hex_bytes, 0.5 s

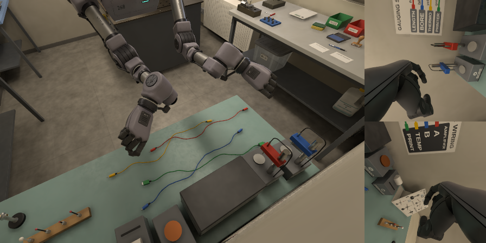R -205 488 288, -73 62 -29, 25 -15 -96, 15, tips 15 25 108, 23 67 110, 5 44 74, -11 40 66, -27 38 59. L 324 488 531, 79 61 11, -25 15 96, 15, tips 16 -25 108, 23 -68 110, 5 -44 74, -11 -40 66, -27 -38 60. Base. Camera 815, -4 78 62, 100 5 0

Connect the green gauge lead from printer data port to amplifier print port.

9C67A496E800800800D718008008008008008008008008008008008008008008009CB85D965800800800D71800800800800800800800800800800800800800800800800800800
